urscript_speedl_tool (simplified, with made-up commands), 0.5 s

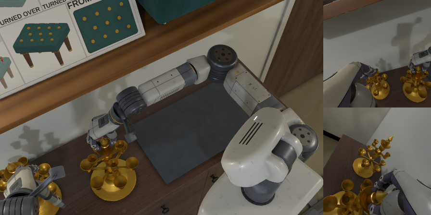R -178 1055 574, 1 100 1, -98 1 -19, 23, tips 15 28 125, 24 66 126, 6 66 125, -10 40 66, -21 39 60. L -268 829 335, 25 94 24, 68 0 -73, 96, tips 15 12 123, 21 -106 124, 4 -106 125, -13 -107 122, -28 -104 102. Base. Camera 1351, 1 83 56, 100 -1 0

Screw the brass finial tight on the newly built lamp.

right: speedl(in_tool([-0.001, -0.001, 0.002, 0.01, 0.00, 0.68]), a=5)
right: rq_move(241)
right: set_thumb([0.002, 0.025, -0.007])
right: set_index([-0.002, -0.015, -0.006])
right: set_middle([-0.002, -0.014, -0.006])
right: set_ring([0.000, 0.001, -0.010])
right: set_little([0.001, 0.002, -0.010])
left: speedl(in_tool([0.000, 0.000, 0.000, 0.00, 0.00, 0.00]), a=5)
left: rq_move(0)
left: set_thumb([0.000, 0.000, 0.000])
left: set_index([0.000, 0.000, 0.000])
left: set_middle([0.000, 0.000, 0.000])
left: set_ring([0.000, 0.000, 0.000])
left: set_little([0.000, 0.000, 0.000])
set_base([0.000, 0.000, 0.000])
